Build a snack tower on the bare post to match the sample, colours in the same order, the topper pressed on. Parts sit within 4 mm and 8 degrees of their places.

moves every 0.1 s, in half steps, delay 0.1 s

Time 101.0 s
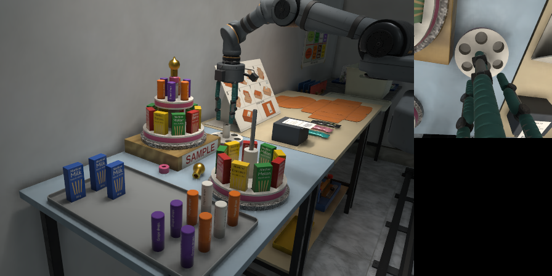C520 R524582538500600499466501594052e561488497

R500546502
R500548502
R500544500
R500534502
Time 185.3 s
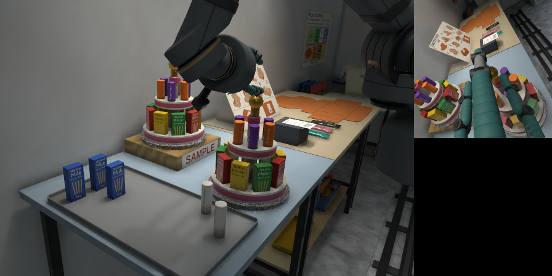C520 R528527435541524588591481463062e525457370

hold
hold
hold
hold
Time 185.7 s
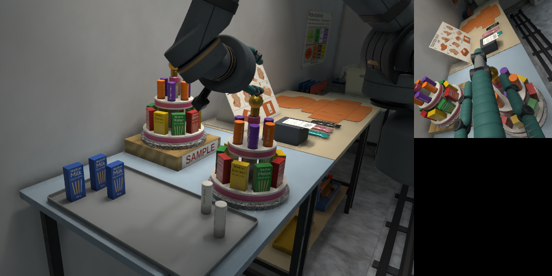C520 R528527435541524588591481463062e525457370

hold
hold
hold
hold
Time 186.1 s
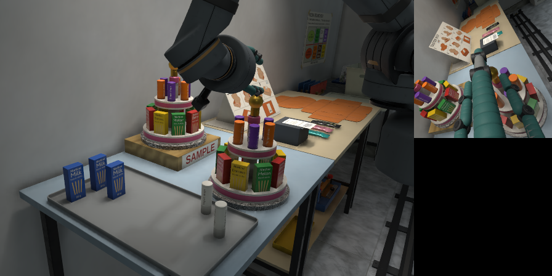C520 R528527435541524588591481463062e525457370

done
